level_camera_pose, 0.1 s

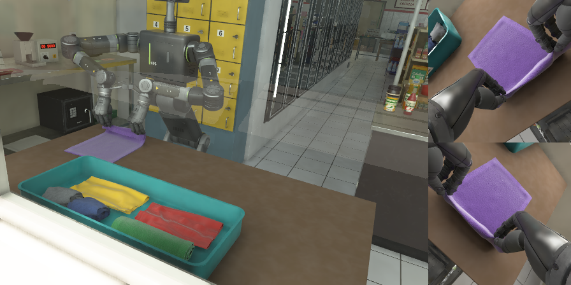R -463 599 1595, 14 94 32, -19 35 -92, 0, tips 14 39 124, 21 54 126, 5 52 125, -13 47 122, -27 49 109. L -307 598 1529, 14 94 31, 53 -34 78, 0, tips 16 -38 125, 22 -52 126, 5 -51 125, -12 -47 122, -28 -49 110. Base. Camera 1463, 3 38 92, 100 -9 0
R384650649514594532481535408000t500500500i500500500m500500500r500500500l500500500 L423650632514594531553466578000t500500500i500500500m500500500r500500500l500500500 B500500500

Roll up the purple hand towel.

R384650648518589542483545412000t506535481i499478489m500490494 L423650631518589541551456574000t504461479i497523489m500510494
